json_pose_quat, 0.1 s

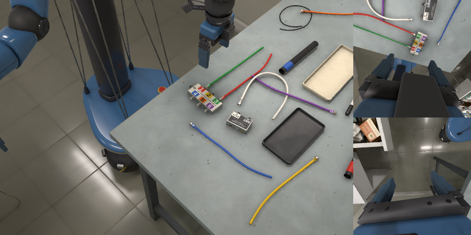R 243 -704 153, 0 0 -100, 0 100 0, 94. L 510 -87 199, 0 0 -100, 0 -100 0, 94. Base. Camera 876 -720 932, -35 44 -83, 79 61 -1
{"right": {"position": [0.243, -0.704, 0.153], "rotation": [0.000, 0.000, -1.000, 0.000], "gripper": 0.094}, "left": {"position": [0.510, -0.087, 0.199], "rotation": [0.000, 1.000, 0.000, 0.000], "gripper": 0.094}, "base": [0.000, 0.000, 0.000]}

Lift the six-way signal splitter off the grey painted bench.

{"left": {"position": [0.506, -0.088, 0.189], "rotation": [0.000, 1.000, -0.009, 0.000], "gripper": 0.072}}
